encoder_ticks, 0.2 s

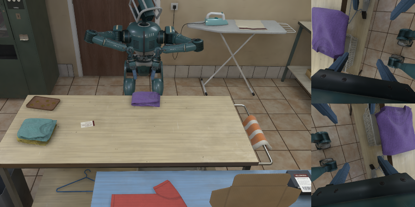R joints 114 35 -114 133 74 -60 10, 376 -65 924, 35 21 -92, 93 1 35, 83. L joints 101 38 -101 133 71 -71 6, 377 66 924, 35 -21 -92, -94 0 -35, 83. Torso joints 341. Base. Camera 2251 -14 2050, -80 5 -59, 4 100 3
3340,2446,752,3559,2890,1361,2161,83,3197,2484,894,3556,2858,1244,2120,83,341,0,0,2048

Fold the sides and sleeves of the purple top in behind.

3310,2432,722,3577,2713,1344,2248,90,3175,2475,853,3576,2694,1239,2179,90,341,0,0,2048
